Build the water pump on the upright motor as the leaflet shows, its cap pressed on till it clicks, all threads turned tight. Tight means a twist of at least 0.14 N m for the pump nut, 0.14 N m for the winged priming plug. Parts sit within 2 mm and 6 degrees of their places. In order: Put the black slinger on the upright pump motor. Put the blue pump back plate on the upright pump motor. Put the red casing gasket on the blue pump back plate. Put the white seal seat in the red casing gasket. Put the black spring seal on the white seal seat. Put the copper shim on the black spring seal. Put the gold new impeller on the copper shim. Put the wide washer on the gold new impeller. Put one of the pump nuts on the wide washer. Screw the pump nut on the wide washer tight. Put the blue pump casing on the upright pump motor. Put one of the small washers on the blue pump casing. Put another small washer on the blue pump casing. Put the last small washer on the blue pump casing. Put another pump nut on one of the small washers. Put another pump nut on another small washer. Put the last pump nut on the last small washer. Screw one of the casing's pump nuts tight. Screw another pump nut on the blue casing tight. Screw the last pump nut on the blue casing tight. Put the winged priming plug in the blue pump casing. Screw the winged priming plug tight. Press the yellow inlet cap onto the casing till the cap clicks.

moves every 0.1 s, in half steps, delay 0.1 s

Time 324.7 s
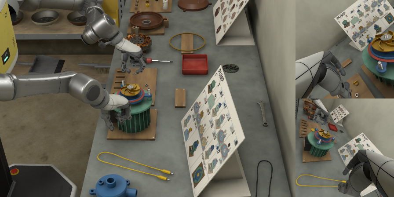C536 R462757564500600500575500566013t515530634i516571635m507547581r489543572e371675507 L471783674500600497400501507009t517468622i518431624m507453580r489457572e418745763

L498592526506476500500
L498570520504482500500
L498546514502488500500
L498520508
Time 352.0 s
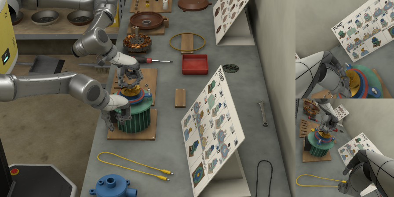C536 R462757564500600500575500566013t515530634i516571635m507547581r489543572e371675507 L469767633500600500402500483001t518461622i519434624m507453580r489457572e442720719

L500498502500572500500t500498499i501506498m500500498r500500497e495480566
L498498504500606500500t500497499i501506498m500500497
L498498506500618500500t500496499m500500496r500500497
L498498506498620500500t500495498i500505498m500500496r500500497e483464580
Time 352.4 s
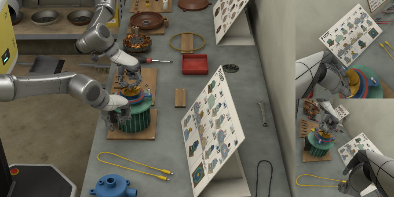C536 R461757564500600500575500566013t515530634i516571635m507547581r489543572e371675507 L469767633500600501407500536000t518461622i519437623m507453578r489457569e440716735

L500500504498618502500t501494498i501506498r500500497
L500498504498610502500t500493498m500500497r500500497e494432530
L502498504496598502500i501507498m500500497r500499497
L504498504496590502500t501492497i501507497m500500497r500499497
